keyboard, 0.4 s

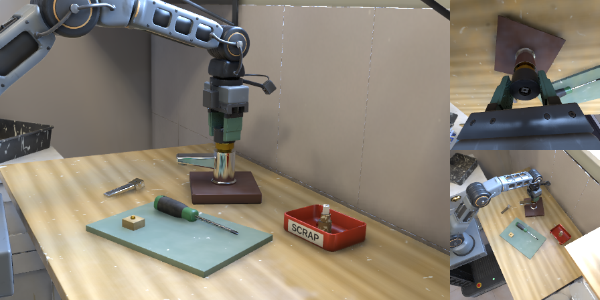R 6 260 1168, -1 100 1, 55 1 -84, 46. Camera 1244, 1 25 97, 100 -2 0

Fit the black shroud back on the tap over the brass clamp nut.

> f16 x8
